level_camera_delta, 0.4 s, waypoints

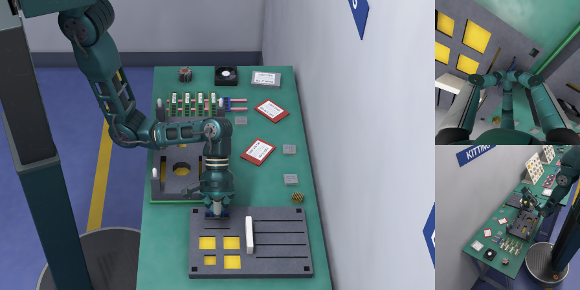R 13 1295 1030, 1 100 -3, -1 3 100, 0, tips 0 -10 152, 6 3 151, -6 3 152. Base. Camera 1351, 1 71 70, 100 -1 0

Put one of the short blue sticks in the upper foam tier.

R500508501t500510495i490494493m512493492 B500500500
